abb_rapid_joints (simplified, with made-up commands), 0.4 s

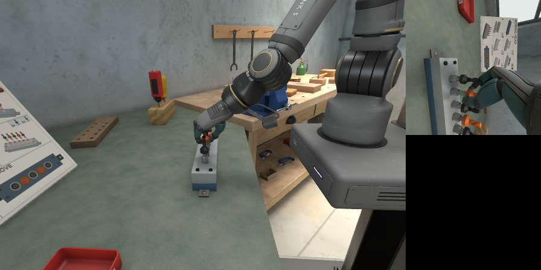R joints -47 5 -24 141 -106 25 87, 431 59 957, 22 -50 -83, 91 40 0, 9, tips 14 23 105, 13 51 106, 5 38 53. Torso joints 579. Base. Camera 387 516 1167, 10 -91 -39, -100 -9 -4
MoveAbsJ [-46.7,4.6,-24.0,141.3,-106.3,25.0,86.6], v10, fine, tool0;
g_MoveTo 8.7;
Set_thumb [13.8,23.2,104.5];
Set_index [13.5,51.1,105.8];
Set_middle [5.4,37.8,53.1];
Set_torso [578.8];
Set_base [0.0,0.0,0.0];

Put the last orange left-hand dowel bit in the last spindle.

MoveAbsJ [-46.5,5.9,-23.9,141.4,-108.9,25.0,89.8], v20, fine, tool0;
g_MoveTo 0.0;
Set_thumb [14.0,34.6,101.5];
Set_index [14.4,40.5,102.2];
Set_middle [5.4,37.9,53.1];
